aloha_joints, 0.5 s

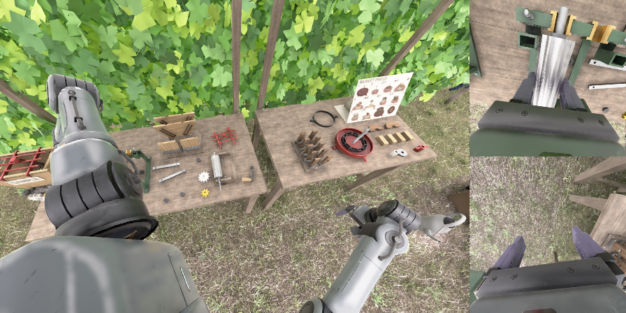R joints 39 -7 -8 63 -2 -102 12, 628 -133 224, 0 0 -100, 0 100 0, 94. L joints -2 91 -128 74 42 14 -10, -148 718 133, 0 0 -100, 93 -36 0, 49. Torso joints 637. Base. Head 57 60. Camera 196 56 904, 27 42 -87, 84 -54 0
[-0.039, 1.597, -2.240, 1.286, 0.730, 0.239, -0.176, 0.52, 0.677, -0.122, -0.141, 1.094, -0.028, -1.780, 0.214, 1.00, 0.637, 0.000, 0.000, 0.000, 0.999, 1.051]

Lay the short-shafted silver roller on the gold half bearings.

[-0.042, 1.588, -2.240, 1.278, 0.733, 0.234, -0.170, 0.42, 0.676, -0.123, -0.141, 1.094, -0.028, -1.779, 0.214, 1.00, 0.638, 0.000, 0.000, 0.000, 0.998, 1.051]
